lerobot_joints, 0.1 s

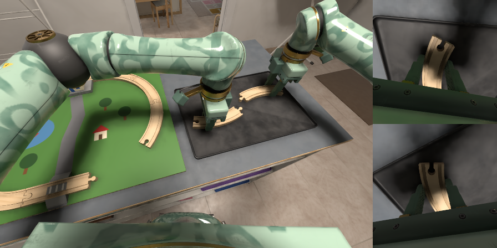R joints 90 47 -71 86 -141 120 82, 587 -301 846, 0 0 -100, -100 -8 0, 40. L joints 102 3 -90 95 122 -109 45, 443 -61 848, 0 0 -100, 99 13 0, 40. Torso joints 199. Base. Camera 200 1 1216, 53 1 -85, 1 -100 0
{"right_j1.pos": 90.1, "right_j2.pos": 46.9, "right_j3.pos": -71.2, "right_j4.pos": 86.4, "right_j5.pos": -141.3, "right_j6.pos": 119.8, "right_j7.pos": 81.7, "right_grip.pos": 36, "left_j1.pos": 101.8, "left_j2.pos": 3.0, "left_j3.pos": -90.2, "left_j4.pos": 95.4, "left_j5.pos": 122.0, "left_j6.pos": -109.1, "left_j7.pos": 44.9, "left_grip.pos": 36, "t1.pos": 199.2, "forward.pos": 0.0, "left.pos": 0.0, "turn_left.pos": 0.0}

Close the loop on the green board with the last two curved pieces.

{"right_j1.pos": 94.9, "right_j2.pos": 47.2, "right_j3.pos": -72.8, "right_j4.pos": 86.8, "right_j5.pos": -140.2, "right_j6.pos": 123.4, "right_j7.pos": 76.6, "right_grip.pos": 27, "left_j1.pos": 106.9, "left_j2.pos": 3.9, "left_j3.pos": -88.1, "left_j4.pos": 96.2, "left_j5.pos": 128.7, "left_j6.pos": -111.7, "left_j7.pos": 43.1, "left_grip.pos": 27, "t1.pos": 199.5, "forward.pos": 0.0, "left.pos": 0.0, "turn_left.pos": 0.0}
